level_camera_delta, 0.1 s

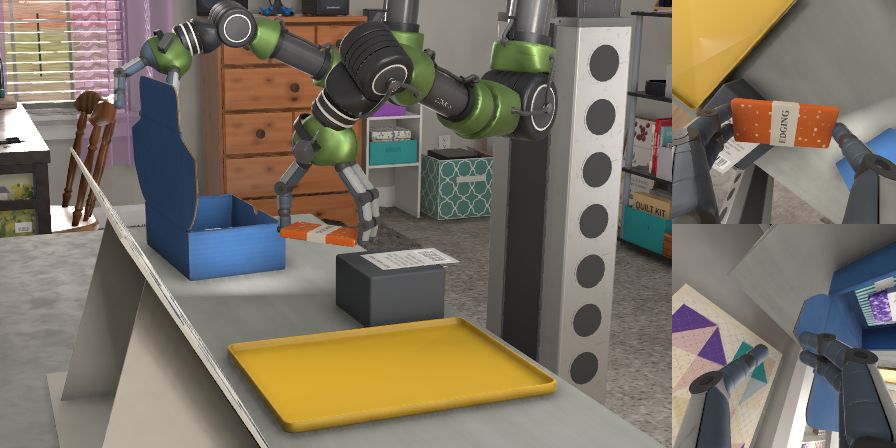R -343 226 1755, -43 73 -54, 90 38 -21, 33, tips 0 -26 145, 12 25 146, -12 24 146. L -13 331 1331, 0 100 0, -90 0 44, 105, tips 0 61 146, 12 -61 147, -12 -61 146. Base. Camera 454, 0 24 97, 100 -1 0

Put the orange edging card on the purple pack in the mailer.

R500500500t500500500i500500500m500500500 L464499572501525500485t500491501i500509501m500509501
